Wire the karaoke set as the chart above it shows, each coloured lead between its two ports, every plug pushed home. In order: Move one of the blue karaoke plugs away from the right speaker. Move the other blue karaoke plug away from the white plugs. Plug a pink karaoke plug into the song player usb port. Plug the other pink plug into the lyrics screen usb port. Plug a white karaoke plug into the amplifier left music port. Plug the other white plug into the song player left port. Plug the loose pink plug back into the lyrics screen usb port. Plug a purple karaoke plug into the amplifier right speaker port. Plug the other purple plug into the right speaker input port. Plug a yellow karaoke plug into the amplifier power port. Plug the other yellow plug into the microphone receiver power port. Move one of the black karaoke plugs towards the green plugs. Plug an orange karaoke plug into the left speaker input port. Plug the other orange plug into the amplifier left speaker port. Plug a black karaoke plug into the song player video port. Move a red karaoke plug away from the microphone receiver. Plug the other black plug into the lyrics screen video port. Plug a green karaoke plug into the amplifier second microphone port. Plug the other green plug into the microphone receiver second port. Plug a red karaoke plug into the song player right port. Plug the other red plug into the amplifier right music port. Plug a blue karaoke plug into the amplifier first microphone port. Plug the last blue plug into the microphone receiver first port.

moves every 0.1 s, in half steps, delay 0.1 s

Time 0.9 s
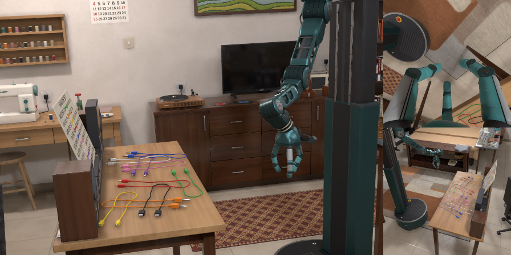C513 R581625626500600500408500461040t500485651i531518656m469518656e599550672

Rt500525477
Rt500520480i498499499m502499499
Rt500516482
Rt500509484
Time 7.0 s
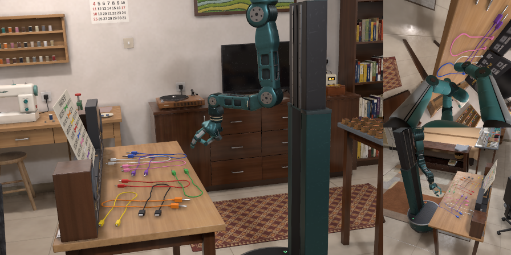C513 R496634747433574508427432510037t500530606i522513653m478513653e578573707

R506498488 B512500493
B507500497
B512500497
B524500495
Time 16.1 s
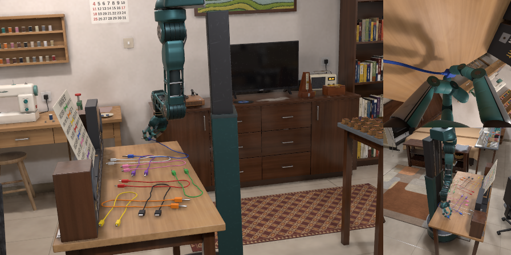C513 R440637804452581535435441548023t500530605i513507649m487507650e480585722

R559530571503538500500
R546530553502530499500
R533524535502520499500
R519512516503510500500
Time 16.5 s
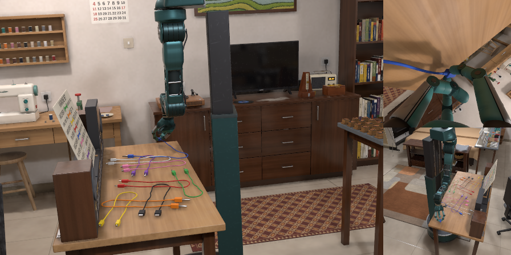C513 R451642819461580546449440561023t500530605i513507649m487507650e480584731

hold
hold
hold
R502510496
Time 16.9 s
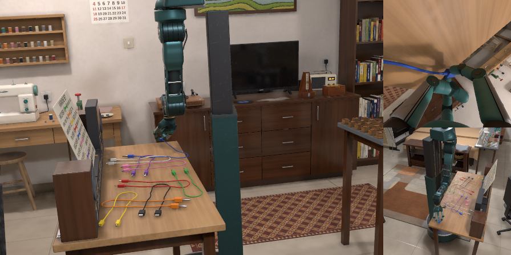C513 R452643820463579548451439562023t500530605i513507649m487507650e480583732

R503520498
R503522498
R503520498
R502512496500502500500
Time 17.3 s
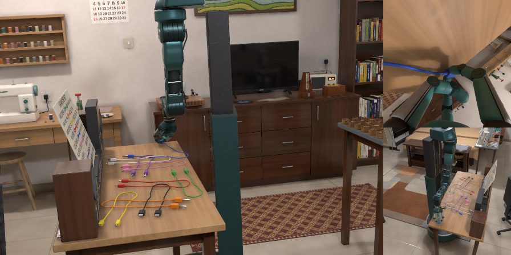C513 R452647820463579548451439562023t500530605i513507649m487507650e480583732

R504504495
hold
R505502496
hold
Rt500500501i500500498m500500498
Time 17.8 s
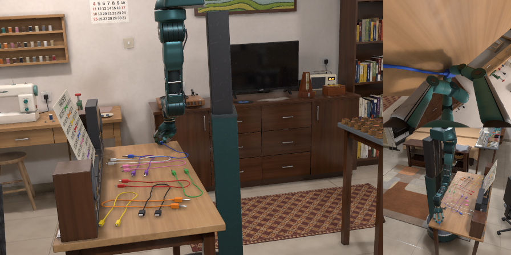C513 R452648820463580548451439563023t500530605i513507649m487507650e480583732

Ri509505498m491505498
Rt500499499
Ri509505498m491505498
Ri507504502m493504502
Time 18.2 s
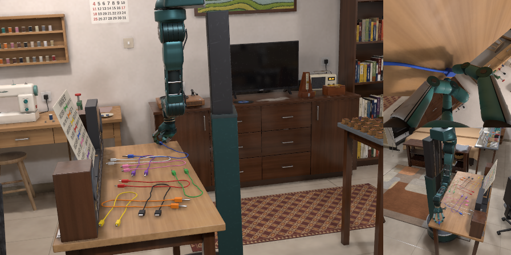C513 R452648820463580548451439563033t500529605i520511647m480511648e480583733

Ri503502504m497501504
Rt500500501i499499504m501499504
Ri498499503m502499503
Rt500501502
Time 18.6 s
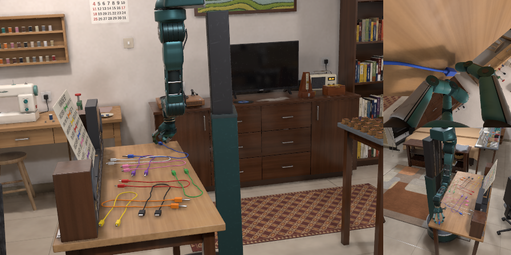C513 R452648820463580548451439563038t500529605i523514651m477513651e480583733

hold
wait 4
R506500498
R510498500
R512498499
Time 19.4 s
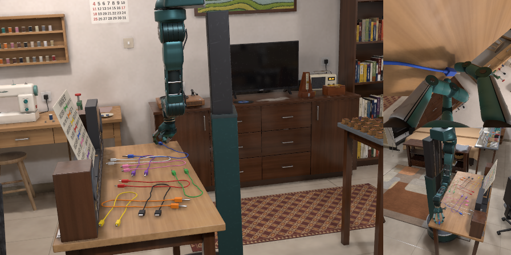C513 R452648820463580548451439563038t500530607i523513652m477513652e480583733

hold
hold
hold
R503480498
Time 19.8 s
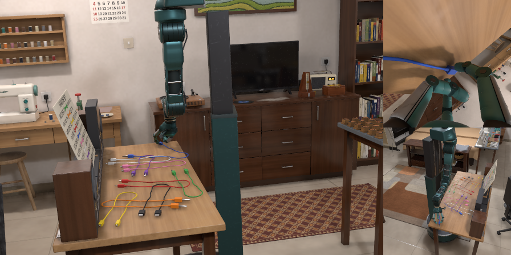C513 R453647821463579548451439563038t500530607i523513652m477513652e480583733

R503460498
R503454498
R504462495
R505478496
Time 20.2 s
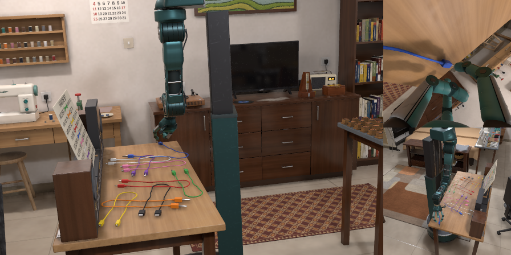C513 R453641821463580548451439563038t500530607i523513652m477513652e480583732

hold
R503500498
hold
R501500494500498500500
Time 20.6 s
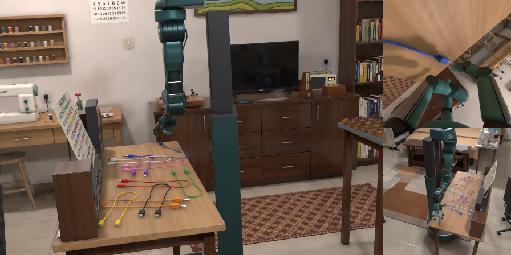C513 R453638821463580548451439563038t500530607i523513652m477513652e480583732

R490496480498494501500
R476490463498488501500
R460486442500480500500
R450482428499474498500
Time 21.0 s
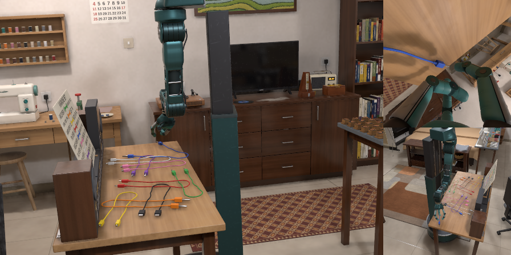C513 R449636816460580545447440560038t500530607i523513652m477513652e480584730

R446480416499470498500
R444482410500466500500
R449488406498464501500
R452494404497462500500
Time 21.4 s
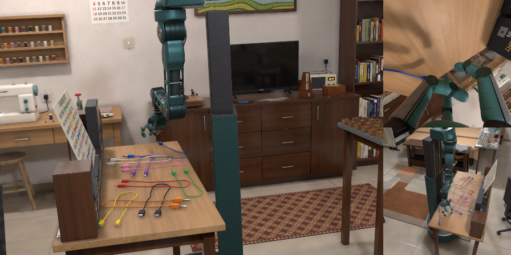C513 R437632798452581535434441547038t500530607i523513652m477513652e480585721

R453508406497462500500
R451522407499464498500
R456534416500468500500
R461538427500472500500
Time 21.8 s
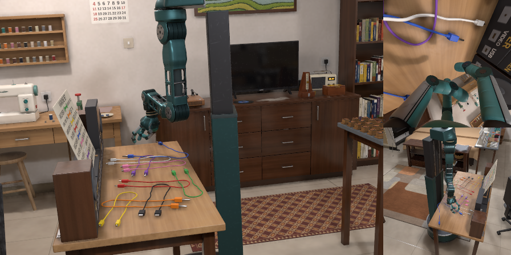C513 R426634779446582521423443529038t500530607i523513652m477513652e483586712

R470534445498480501500
R479526461498486501500
R490516480
R498506491
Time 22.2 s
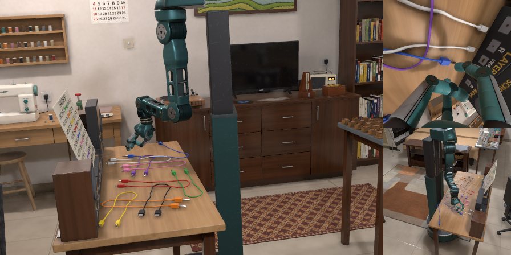C513 R420640769444582513420443519038t500530607i523513652m477513652e486586709

hold
hold
R505520494500498500500
R507538492500496500500
R507542492
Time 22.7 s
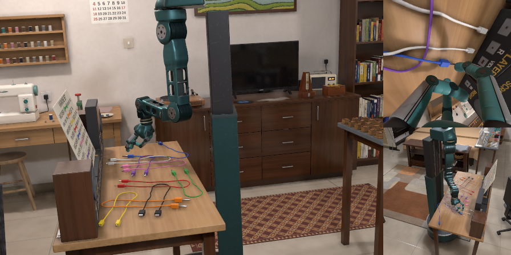C513 R420641768444582512420442518038t500530607i523513652m477513652e486586709

R504532495
R504518495
R502508496
hold
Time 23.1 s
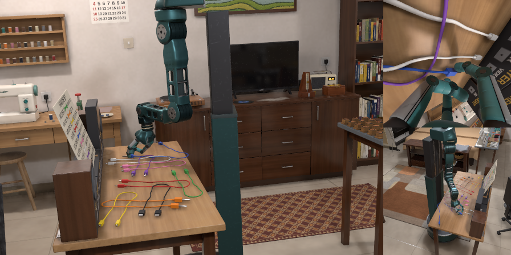C513 R420647768444582511420442517038t500530607i523513652m477513652e486586709

hold
Ri491495500m509495500
Ri484491494m516491494
Ri481489490m519489490
Ri482489489m518489489
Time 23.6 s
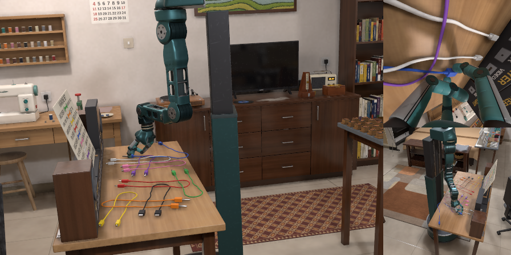C513 R420647768444582511420443517027t500530607i516509652m484509652e486586709

Ri482490488m518490488
Ri482490488m518490488
hold
Rt500500499
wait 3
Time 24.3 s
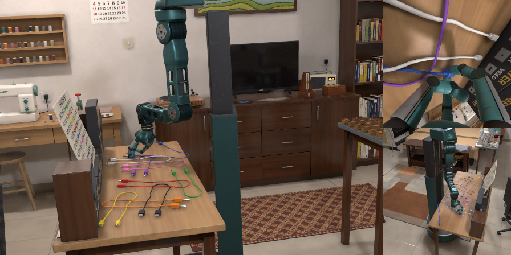C513 R420647768444582511420443517023t500530606i513507649m487507649e486586709

hold
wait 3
R521502492
R542500486
R553500484
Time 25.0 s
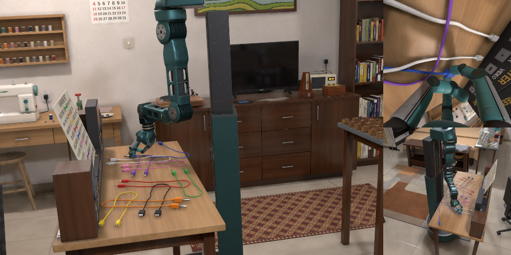C513 R423647767444582511420443517023t500530606i513507649m487507649e487586708

R552496487
R546480488
R540464493502502499500
R533454511501516502500
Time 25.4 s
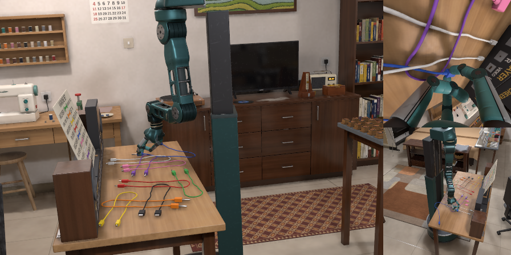C513 R433644765444582511420442517023t500530606i513507649m487507649e491585701

R531452532501532502500
R535466548502546503500
R540482558502552503500
R543500562502556503500
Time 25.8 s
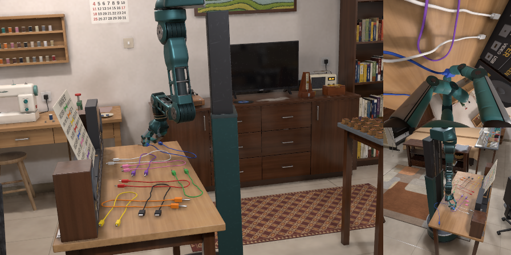C513 R440635773447581526428441536023t500530606i513507649m487507649e490585699

R543512562504556505500
R537526560504556505500
R527536557502554503500
R515538548504546502500
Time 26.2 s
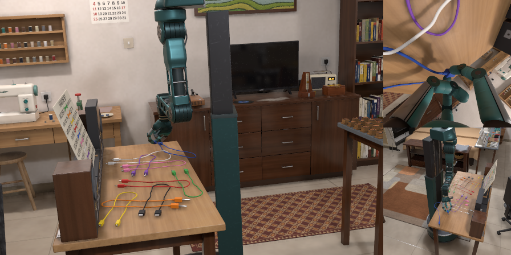C513 R448638788460579547450438560023t500530606i513507649m487507649e487585702

R508532534504536502500
R505520516503520500500
hold
hold
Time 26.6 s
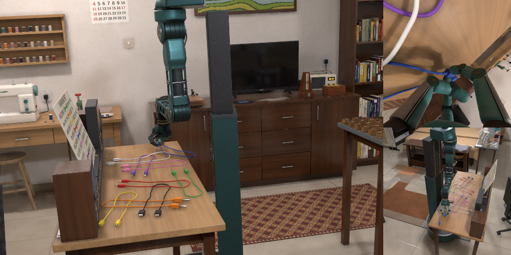C513 R449643795470577556464437569023t500530606i513507649m487507649e486586706

R502502496
R502504496
R503512498
R503520498
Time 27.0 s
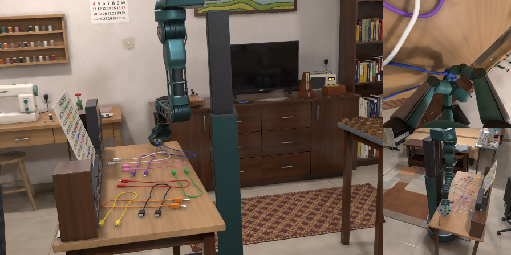C513 R449643795470577556464437568023t500530606i513507649m487507649e486586706

R503524498
R505522496
R505514496
hold
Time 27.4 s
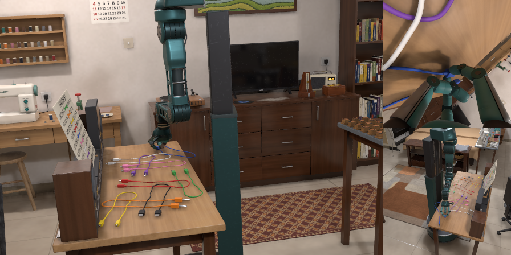C513 R449647795470577556464437568023t500530606i513507649m487507649e486586706

hold
R503502498
hold
hold
hold
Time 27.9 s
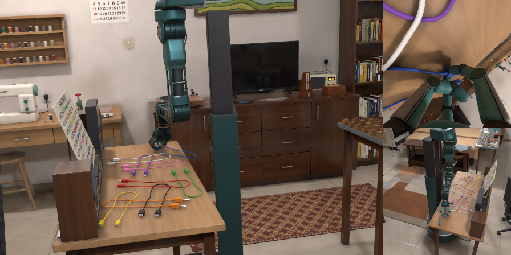C513 R449648795470577556464437568023t500530606i513507649m487507649e486586706

R504502499
hold
hold
hold
Ri509505498m491505498
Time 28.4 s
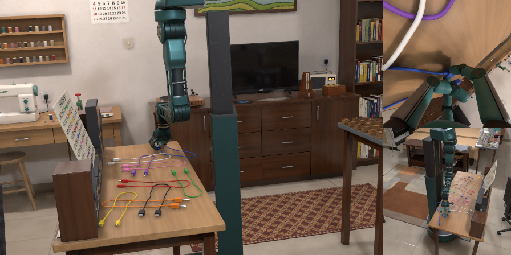C513 R449648795470577556464437568023t500530606i513507649m487507649e486586707

Rt500500501
Ri509505498m491505498
Ri511507500m488507500
Ri505503503m495503503
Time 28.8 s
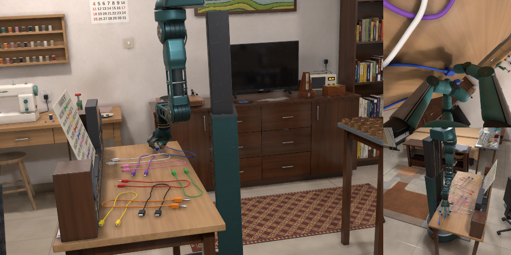C513 R449647795470577556464437568035t500530607i521512647m479512647e486586707

Rt500500498i500500504m500500504
Rt500499498i496498503m504498503
Ri497498503m503498503
hold
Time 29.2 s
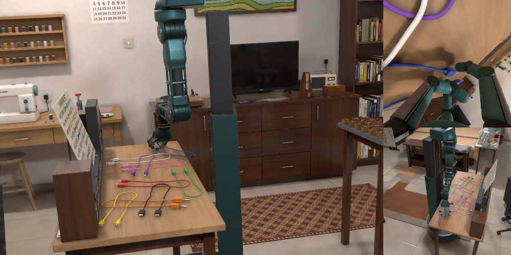C513 R449647795470577556464437568038t500529605i523513651m477513651e486586707

hold
Rt500500501
Rt500501502
R503498498
R502482496
R504464495
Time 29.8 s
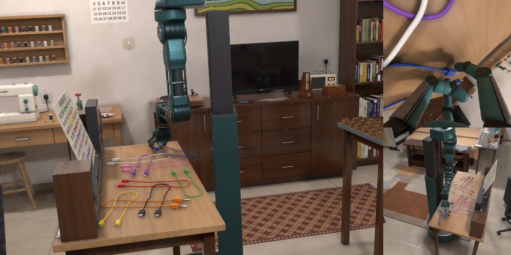C513 R449647795470577556464437568037t500530607i522513652m477513652e486586707

R505458496
R503464498
R503480498
R503494498
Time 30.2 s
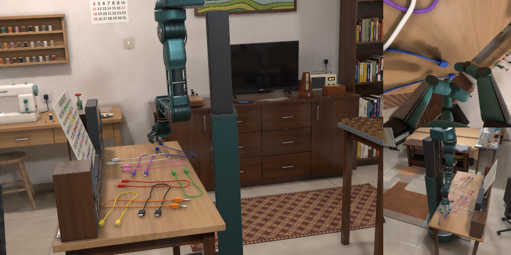C513 R449639795470578556464437568038t500530607i522513652m478513652e486586706

hold
hold
Ri501501500m499501500
hold
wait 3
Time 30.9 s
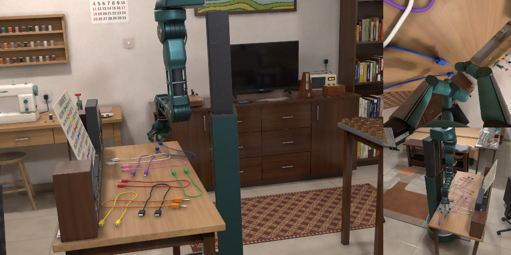C513 R449638795470577556464437568039t500530607i523514653m477514653e486586706

hold
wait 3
R495500474497488500500
R485496446496476498500
R475494419496462498500
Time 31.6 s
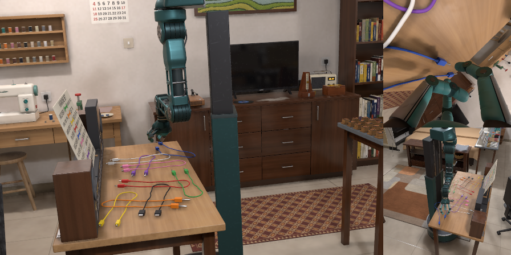C513 R448638793469578554461437568039t500530607i523514653m476514653e486586705

R467494400495452496500
R458492392495448496500
R451492392496448495500
R445494394496450495500
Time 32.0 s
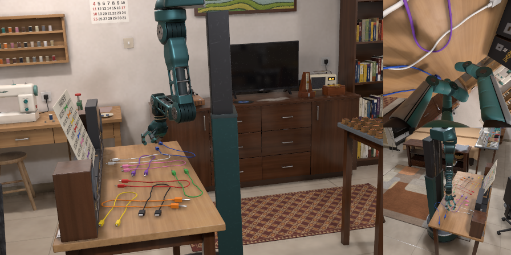C513 R441635774456581540440441554039t500530607i524514653m476514653e492584697

R439496393495450494500
R438498392495450494500
R443502388495448494500
R454508387498446494500
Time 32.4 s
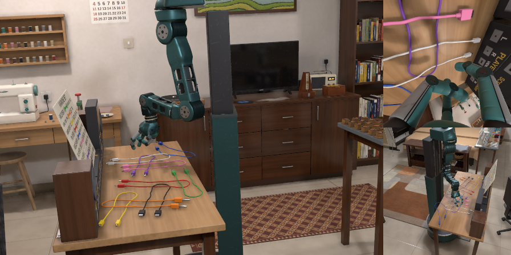C513 R428634752449584520422446530039t500530607i524514653m476514653e500583700

R464516387498446494500
R480524388497446492500
R491528397500450493500
R498526417501460494500
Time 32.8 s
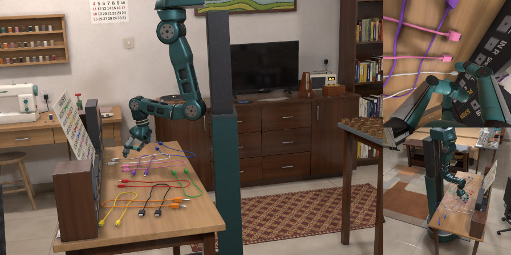C513 R421636730450587500413450499039t500530607i524514653m476514653e502584707

R502520439499470496500
R501512464499484498500
hold
hold
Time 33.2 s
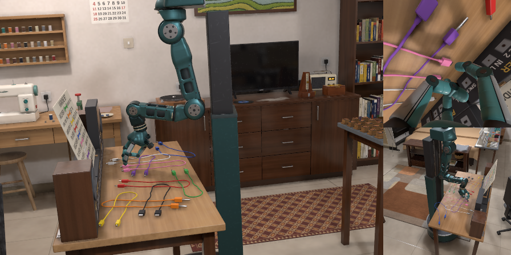C513 R422640718454588489414453480039t500530607i524514653m476514653e503584711

hold
hold
hold
R499504488
hold
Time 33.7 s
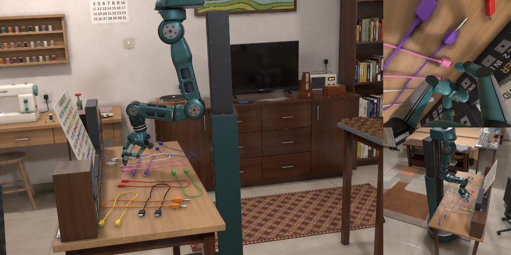C513 R422640718454588489414453479039t500530607i524514653m476514653e503584711

R497502490
hold
hold
R505520489
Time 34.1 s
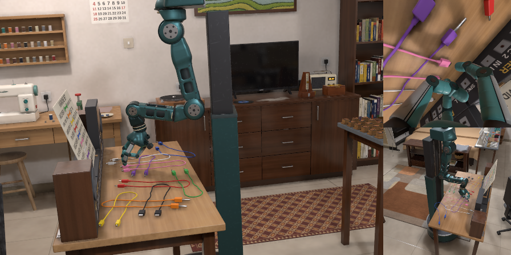C513 R421640717454588489414453479039t500530607i524514653m476514653e502584712

R506538488
R506542488500502500500
R503532490
R501518492
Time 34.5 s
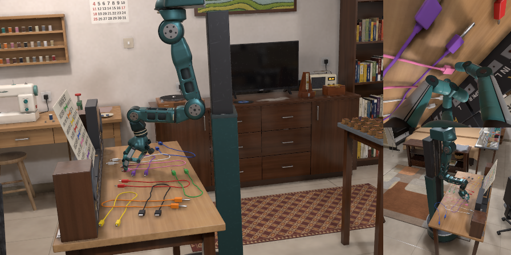C513 R422646717454588489414453480039t500530607i524514653m476514653e503584712

R500508493
hold
hold
Ri491495500m509495500
Ri484490494m516490494
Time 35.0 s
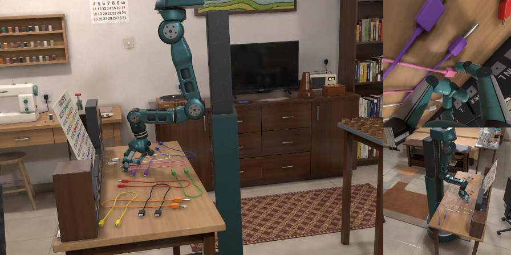C513 R422647717454588489414453480039t500530607i523514653m477514653e503584712

Ri481489490m519489490
Ri481489489m519489489
Ri482490488m518490488
hold
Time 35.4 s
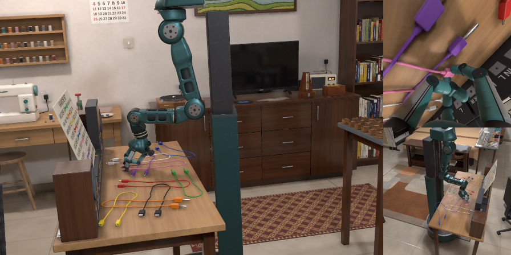C513 R422647717454588489414453480025t500530607i514508650m486508650e503584712

Ri482490488
hold
hold
hold
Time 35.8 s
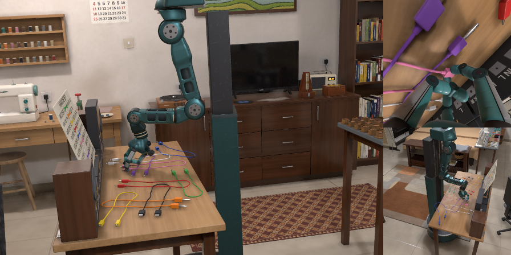C513 R422647717454588489414453480025t500530607i514508650m486508649e503584712

hold
hold
hold
hold
